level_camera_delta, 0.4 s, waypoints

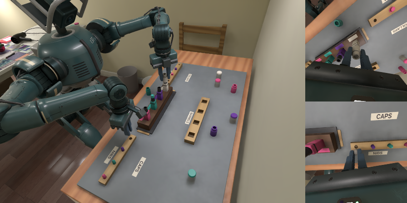R -153 529 423, -1 100 0, -28 0 -96, 10. L 5 474 680, 0 100 1, 95 0 31, 24. Base. Camera 604, -7 67 74, 99 11 0

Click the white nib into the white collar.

R500500500500500500490 L500503500500603501488 B500500500
